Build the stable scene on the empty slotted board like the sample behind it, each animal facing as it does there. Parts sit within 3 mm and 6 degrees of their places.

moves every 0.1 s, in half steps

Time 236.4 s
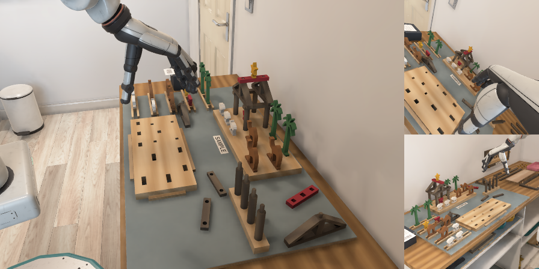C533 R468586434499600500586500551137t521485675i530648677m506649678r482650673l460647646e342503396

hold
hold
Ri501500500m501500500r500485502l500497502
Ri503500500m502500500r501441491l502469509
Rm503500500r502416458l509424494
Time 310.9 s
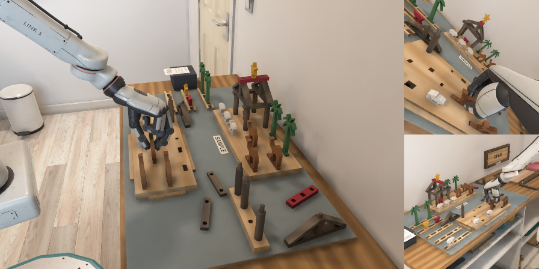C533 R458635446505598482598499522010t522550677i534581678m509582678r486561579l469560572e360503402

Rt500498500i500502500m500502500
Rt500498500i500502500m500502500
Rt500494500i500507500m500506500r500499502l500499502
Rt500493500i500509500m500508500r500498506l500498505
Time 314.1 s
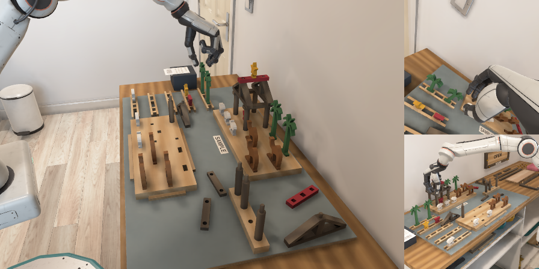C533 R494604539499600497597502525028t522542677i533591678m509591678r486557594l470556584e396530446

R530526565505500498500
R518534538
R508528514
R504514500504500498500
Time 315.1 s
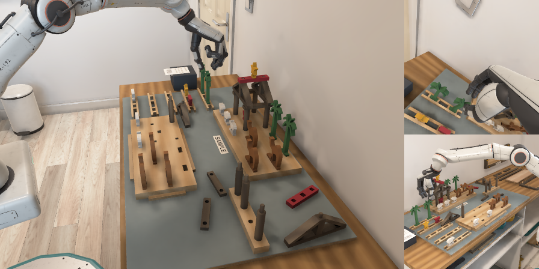C533 R497611547499600500597501525028t522542677i533591678m509591678r486557594l470556584e401541454

R498496495
hold
hold
R499500497
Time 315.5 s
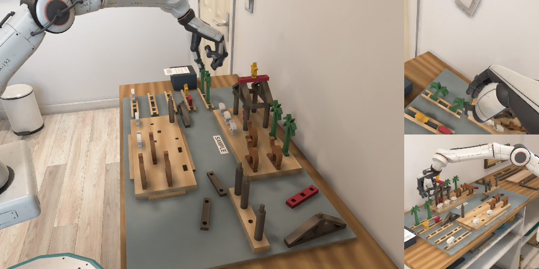C533 R497611546500600500597501525028t522542677i533591678m509591678r486557594l470556584e401541453

R499510497
R498524496
R498536496
R499542497t500503500i500498500m500498500
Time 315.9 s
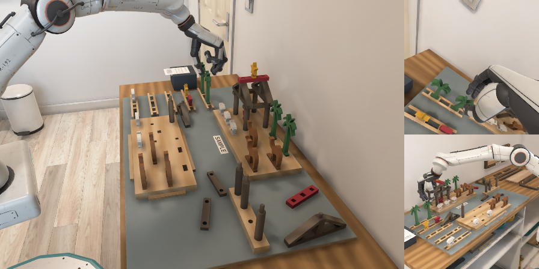C533 R497617546499600500597501525028t522542677i533591678m509591678r486557594l470556584e401541454

R499538497t500505500i500496500m500496500
R499528497i500495500m500496500
R499512497t500504500i500495500m500495500
Rt500504500i500495500m500495500
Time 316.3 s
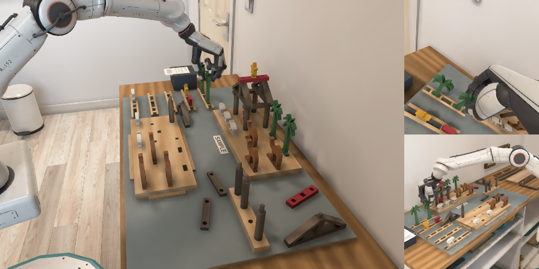C533 R497623546499600500597501525017t522547677i533586678m509586678r486557594l470556584e401543454

Rt500504500i500495500m500495500
Rt500504500i500495500m500495500
Rt499504500i500495500m500495500
R499494497t499500500i500495500m500495500
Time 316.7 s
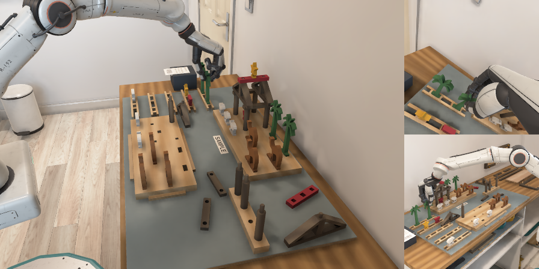C533 R497623546500600500597501525010t521550677i534580678m509580678r486557594l470556584e401543454

R498480495t500506498i500498499m500498499r500500499
R499464490t501513496i499496498m499497497r500500496l500500497
R496448470t502519493i499495497m499495496l501500496
R490444444t502516495r500500496l501501496
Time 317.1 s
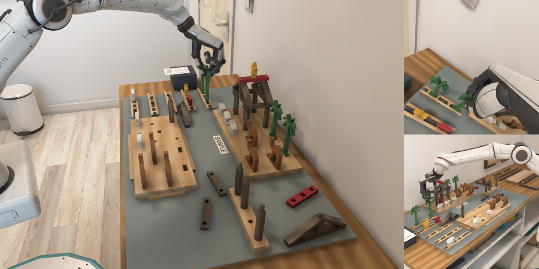C533 R497615542500600500597500525007t522553676i534581678m509581677r486557590l470556581e400539452

R488452415t502515495i498492497m500492497r500500496l501501496
R486470398i498491497r500500496
R484486390500500500500r499501496l500501497
R482492389r499501496l500501497
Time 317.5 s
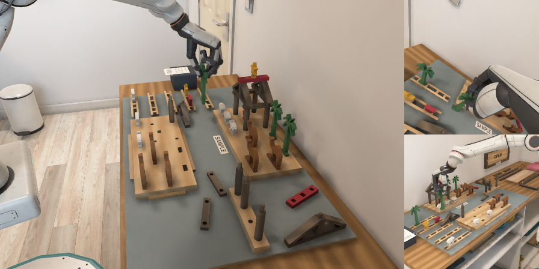C533 R494609521501600501597499525007t522552676i534580678m510581678r486558585l470557577e393522437

R483496392500500500500
R485496388r500501496l500501497
R485494388
R485494388r500501497l500501497
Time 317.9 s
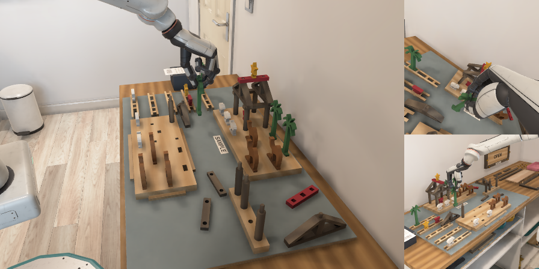C533 R491609497501600501597498525007t522552676i534580678m510581678r486558581l469559574e384512423

R484496390r500502498
R484496390
R484494390498500499500
R484494390r499502499
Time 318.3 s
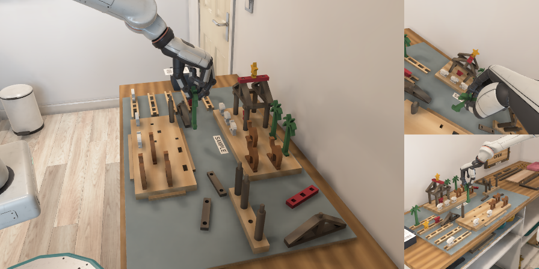C533 R488608473502600502597498525007t522552676i534580678m510581678r486560580l469559572e375506410

R483494392
R484496390
R484500390
R484506390
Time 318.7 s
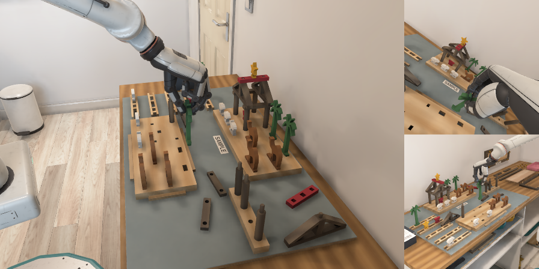C533 R484608449502600502597498525007t522552676i534580678m510581678r485561579l469559572e365503402

R486520407
R489536422
R493540455
R497534480498500499500
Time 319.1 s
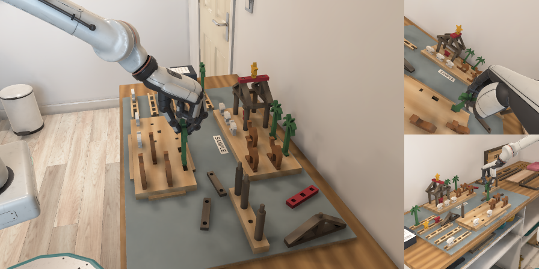C533 R483615435502600502597498525007t522552676i534580678m510581678r485561579l469559572e362503399

R498518495
hold
R500498500
hold
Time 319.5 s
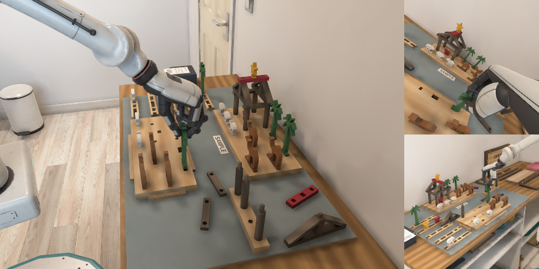C533 R483617435502600501597497525007t522552676i534580678m510581678r485561579l469559572e363503400

hold
hold
R497498501
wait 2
R500500500
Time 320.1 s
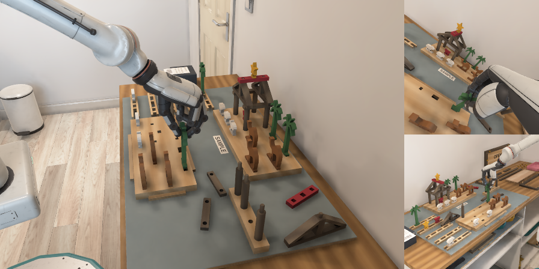C533 R483617435502600501597497525007t522552676i534580678m510581678r485561579l469559572e363503400

hold
hold
hold
R497500501
R497504501499502497500
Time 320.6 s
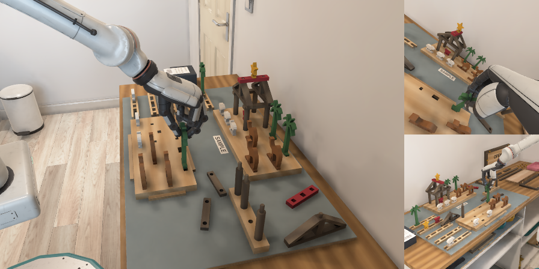C533 R483617436502600501597497525007t522552676i534580678m510581678r485561579l469559572e363503400

R497504501
R499504502t502514496m499491496
R500504500
R498504499
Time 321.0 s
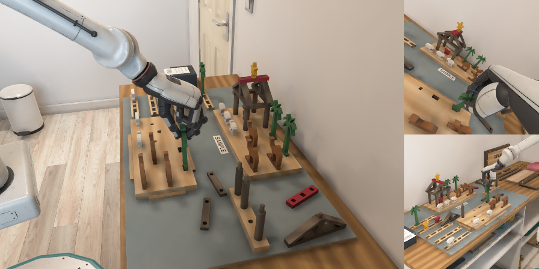C533 R483618436503600501597497524007t522552676i534580678m509580677r485561579l469559572e363503400

R498504499
R498506499
R498508499
R498508499
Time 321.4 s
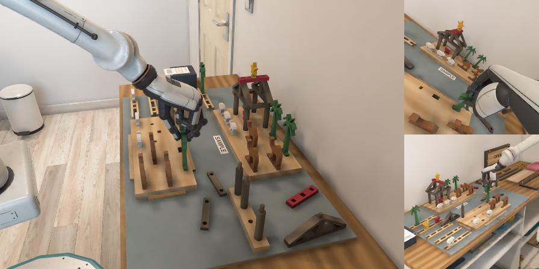C533 R482620436503600501597496524007t522552676i534580678m509580677r485561579l469559572e364503400

R498510499
R498508499
hold
R498498499
hold
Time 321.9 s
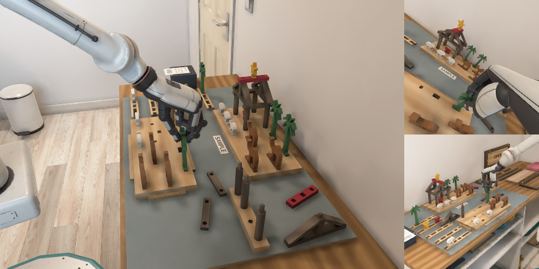C533 R482621436503600501597497524007t522552676i534580678m509580677r485561579l469559572e364503400

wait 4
Rt501509497i499495498m499496498
Rt500502500i500499500m500499500
Rt500499500i500501500m500501500
Rt500499500i500502500m500502500
Rt500498500i500502500m500502500
Rt500498500i500503500m500502500
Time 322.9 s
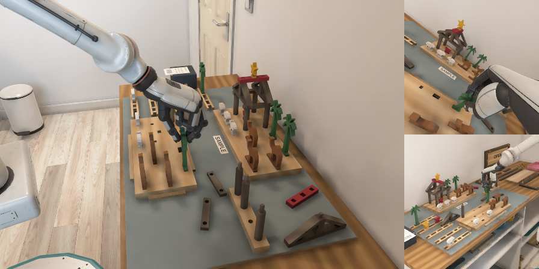C533 R482621436503600501597497524012t522549677i534582678m509582678r485561579l469559572e364503400

Rt500493500i500507500m500508500r500498503l501498503
Rt500493500i500508500m500508500r500499505l500498505
Rm500507500r500497510l501497508
Rl501498507
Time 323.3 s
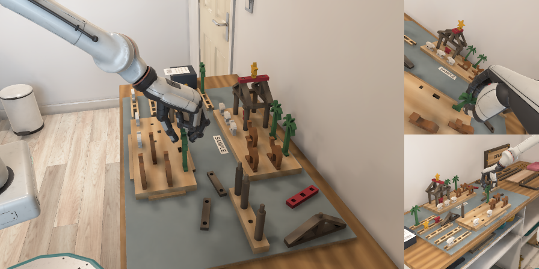C533 R482621436503600501597497524027t521542677i534590678m509591678r486559587l469556579e364503400

Rr500500505l501500504
Rr500500503l501500502
Rr500500503l501500503
hold
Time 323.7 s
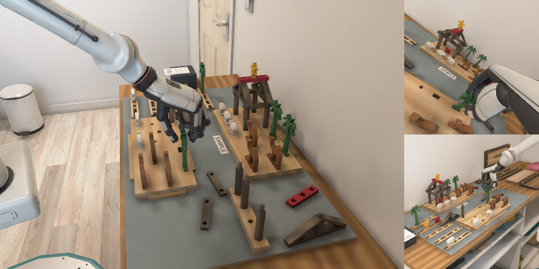C533 R482621436503600501597497524028t522542677i534591678m509591678r486558592l470556583e364503400

R500492500r500499502
R499478502r500499502l500500501
R499464511
R498454531
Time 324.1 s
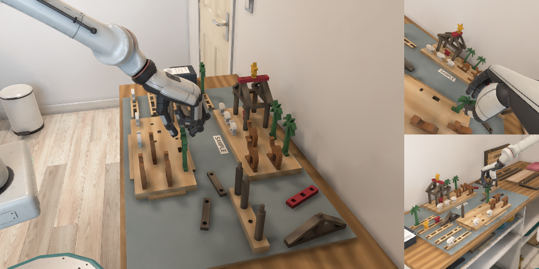C533 R482616438503600501597496524028t522542677i534591678m509591678r486557594l469556584e362503400

R500460557
R498482584
R498500602
R496506608
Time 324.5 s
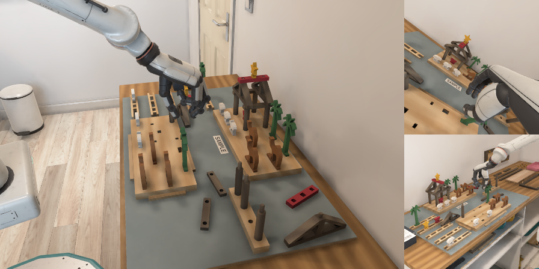C533 R482612457503600500597497524028t522542677i534591678m509591678r486557594l469556584e364503402

R496508608501500503500
R496508605
R497508606
R497506604
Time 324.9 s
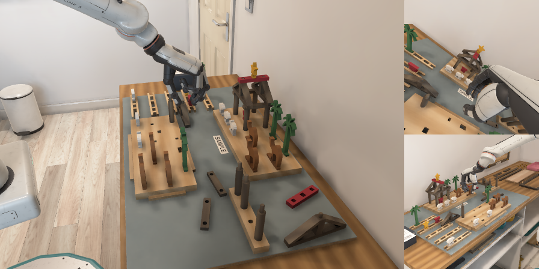C533 R481614481502600499597498524028t522542677i534591678m509591678r486557594l469556584e373506411

R497506604502498501500
R497506604
R497508604
R497512604
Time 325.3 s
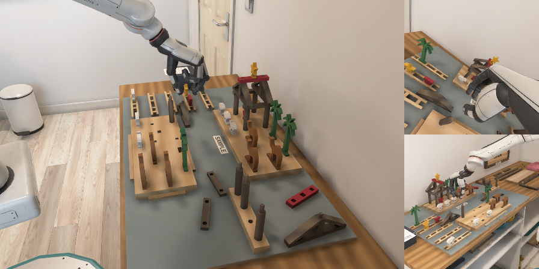C533 R481616504501600499597499524028t522542677i534591678m509591678r486557594l469556584e380511423

R497516604503500502500
R499520600
R499524600
R498532598
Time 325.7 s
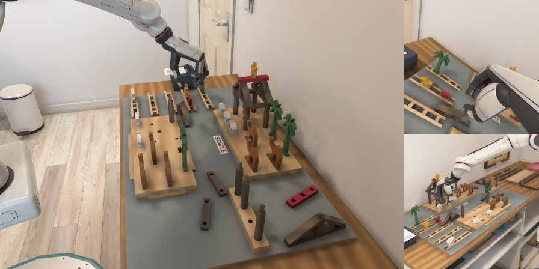C533 R480622527500600499597500524028t522542677i534591678m509591678r486557594l469556584e387519437

R496542588
R497554570
R499556550
R502544522503500499500
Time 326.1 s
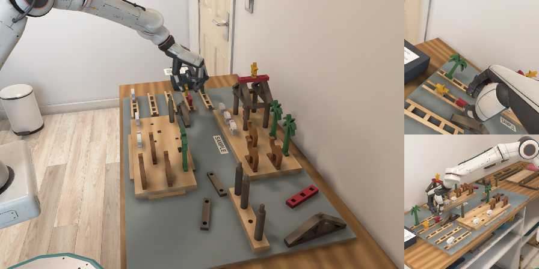C533 R479633542500600499597500524028t522542677i534591678m509591678r486557594l469556584e392530450

R502528505
hold
hold
hold
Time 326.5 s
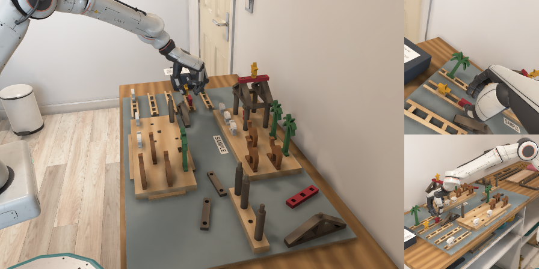C533 R480636542500600500597500524028t522542677i534591678m509591678r486557594l469556584e393532451

hold
R499498497
hold
hold
R498498495
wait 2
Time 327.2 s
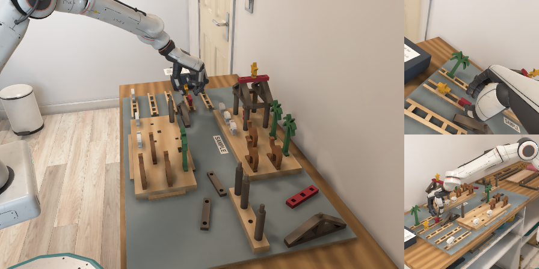C533 R480636541500600500597500524028t522542677i534591678m509591678r486557594l469556584e393532451

hold
R498510499499498502500
R498526499t500503500i500497500m500497500
R499534497500498500500t500505500i500495500m500495500
R499528497t500505500i500495500
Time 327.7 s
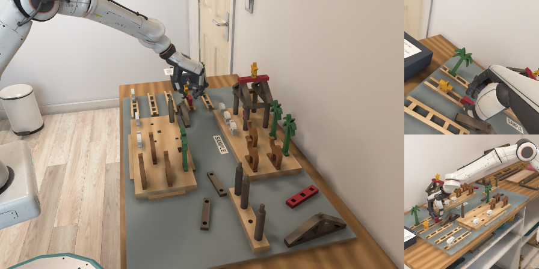C533 R479641542499600499597501525023t522544677i534588678m509589678r486557594l469556584e394534452

R499514497t500505500i500495500m500495500
R499502497t500504500i500495500m500495500
Rt500504500i500495500m500495500
Rt500504500i500495500m500495500
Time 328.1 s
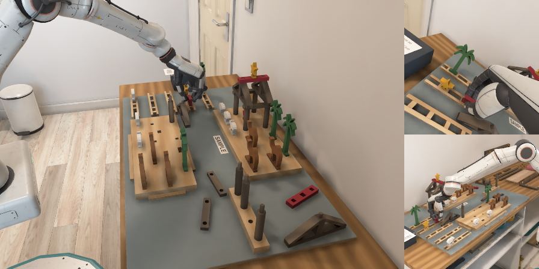C533 R479643541500600500597501526012t522550677i534582678m509583678r486557594l469556584e394534452

Rt499505500i500495500m500495500
R499494497t500501500i500499500m500499500
R499482497t500507497i499497498m500498498r500500498l501500499
R498462495t501513495i498495497m499496497r500500496l501501496
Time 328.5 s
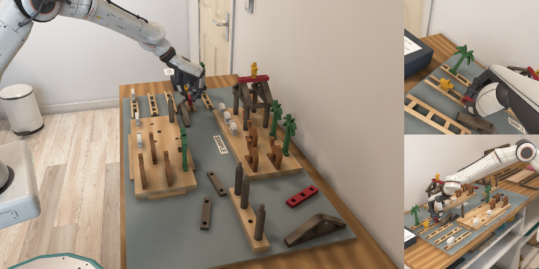C533 R479642541500600500597501525009t522550677i534580678m509581678r486557594l470556584e394534452

R497436489t501516494i498493497m499493496r500500496
R492418482t501514496m499493497r500500496l501501496
R486408467r500500496l501501497
R479408451500500500500r500500496l501501497
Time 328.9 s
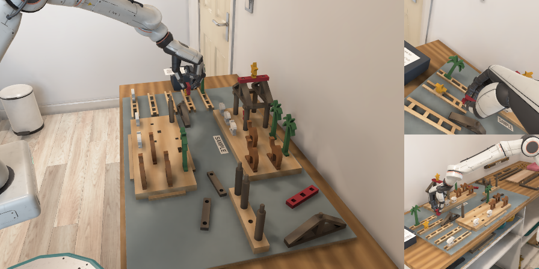C533 R478626538500600500597500526007t521552676i533580678m509581677r486557588l470557579e390526445

R473418434r500501496l500501497
R467432420r500501496l500500497
R463448408500502500500r500501496l500501497
R460464404
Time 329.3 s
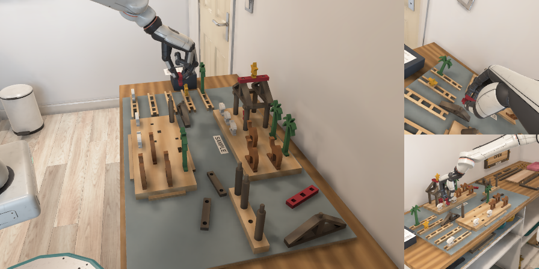C533 R471611522501600501597499525007t521552676i533580678m509581678r486558584l470558575e380513430

R458480400r499501497l500501497
R459492399497500501500
R459510399r499502498l500501498
R459528401498500499500
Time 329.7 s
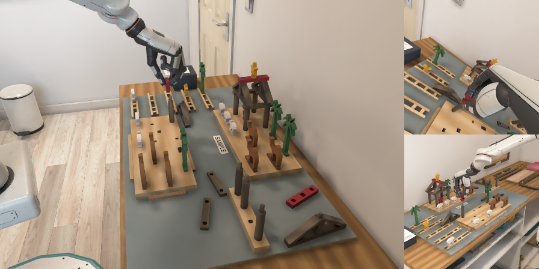C533 R462609500502600501597498525007t521552676i533580678m509581678r486559581l469559573e368505414

R465554416
R472576436r500502499
R482590458
R489592475
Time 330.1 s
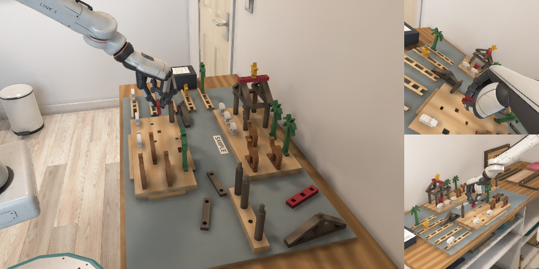C533 R457624486503600501597497525007t521552676i533580678m509581678r486561580l469560572e365504409

R494572490
R496550495
R497526498
R498514499
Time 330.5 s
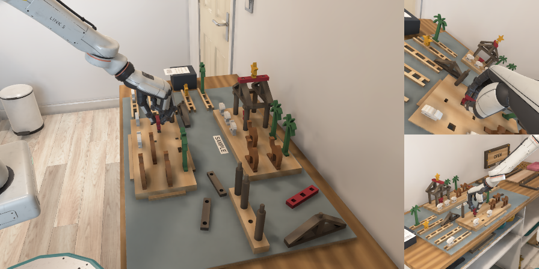C533 R456636485502600501597498525007t521552676i533580678m509581678r486561579l469560572e370506414

hold
hold
R499498497
hold
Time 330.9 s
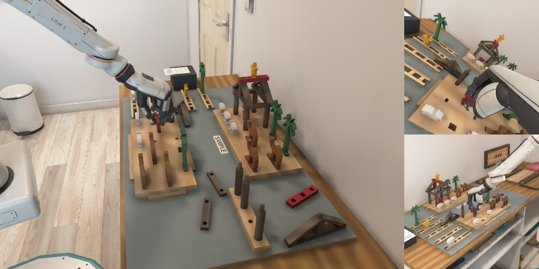C533 R456637485502600501597497525007t521552676i533580678m509581678r486561579l469560572e370506415

hold
R501500498502502501500
R501502498501502503500
R501502498
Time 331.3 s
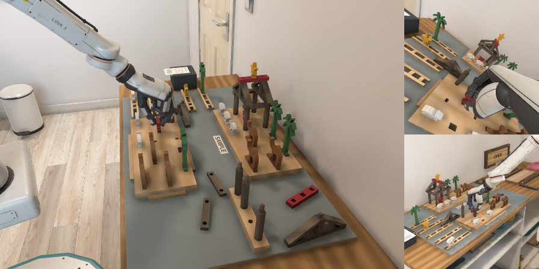C533 R456638485501600501597499524007t521552676i533580678m509581678r486561579l469560572e370506415

R500502500501502503500
R500504500
R501504498
R499504497
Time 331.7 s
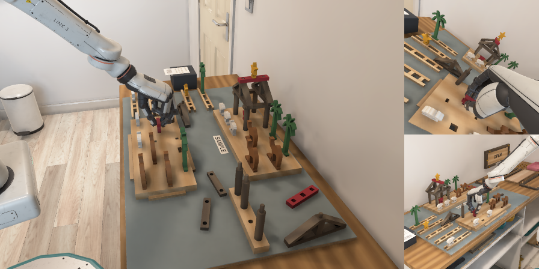C533 R456639485500600501597500523007t521552676i533580678m509581678r486561579l469560572e371506416

R499504497
R499508497
R499508497
R498508499
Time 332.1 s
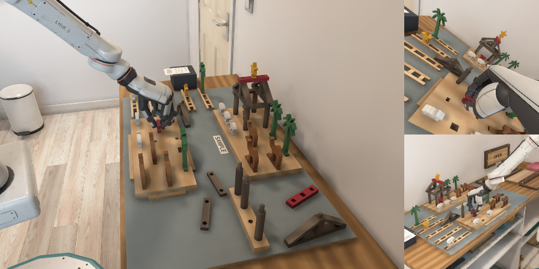C533 R456641485500600501597500523007t521552676i533580678m509581678r486561579l469560572e372507416

R498508499
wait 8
Rt501508498i499496499m500496499
Rt500501500i500499500m500499500
Rt500499500i500501500m500501500
Rt500499500i500502500m500502500
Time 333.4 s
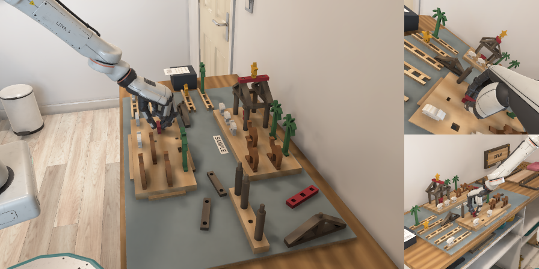C533 R456641485500600501597499523009t521551677i534581678m509581678r486561579l469560572e373507417

Rt500498500i500502500m500502500
R501498498t500498500i500503500m500503500
Rt500493500i500507500m500507500r500498503l501498503
Rt500493500i500507500m500507500r500496505l500498505
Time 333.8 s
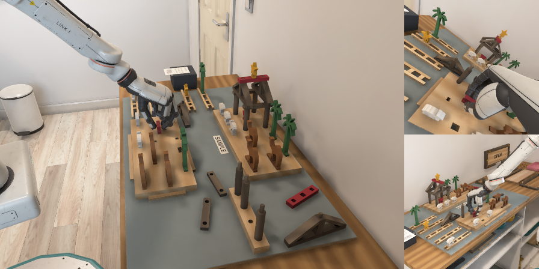C533 R456641485500600501597499523016t521548677i534585678m509585678r486561580l469559573e373507417

Ri500506500r500497510l501497508
hold
Rm500501500r500500506l500500504
Rr500500503l500500502
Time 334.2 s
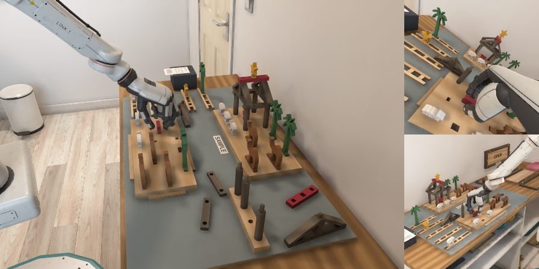C533 R456641485500600501597499523027t521543677i534591678m509590678r486558590l469556581e373507417

Rr500500503l500500502
Rr500500503l501500502
R498492499l501500502
R498478499
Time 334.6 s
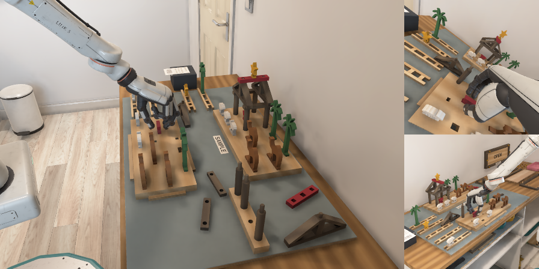C533 R456640485500600501597499523028t521542677i534591678m509591678r486558594l469556583e372507417

R497456501l501499501
R495432509
R487422523
R471426551
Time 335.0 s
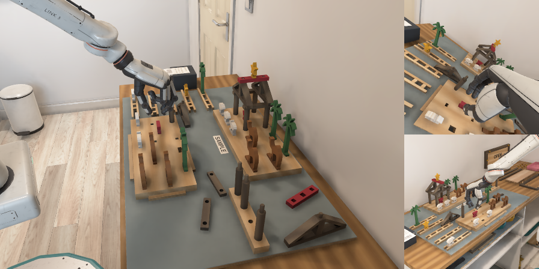C533 R454626489501600502597499523028t521542677i534591678m509591678r486557594l470556584e367505412

R459446573
R453472588
R450492593499498502500
R448500597
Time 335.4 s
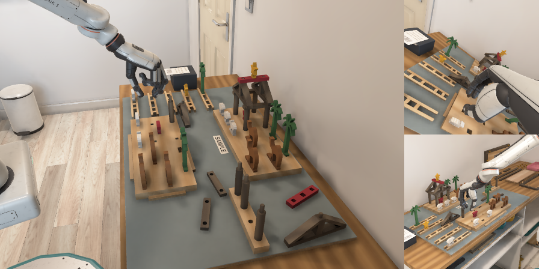C533 R444621508500600500597500524028t521542677i534591678m509591678r486557594l470556584e366506416

R449502595
R447504594
R447502594
R449502595
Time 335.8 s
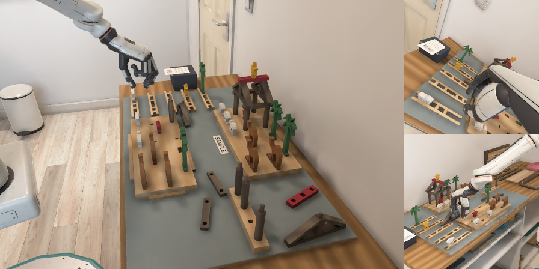C533 R432622530500600500597500524028t521542677i534591678m509591678r486557594l470556584e367510429

R451504592
R449508591502498501500
R452518585
R459534573
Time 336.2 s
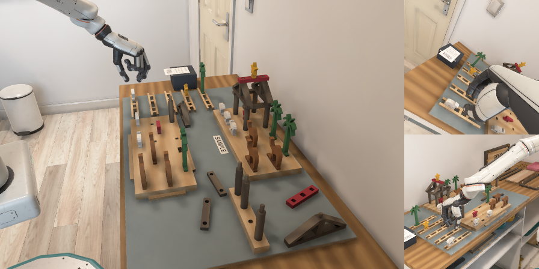C533 R421625549500600500597500524028t521542677i534591678m509591678r486557594l470556584e366517443

R471542551
R485538526502500501500
R496526507
R501512498
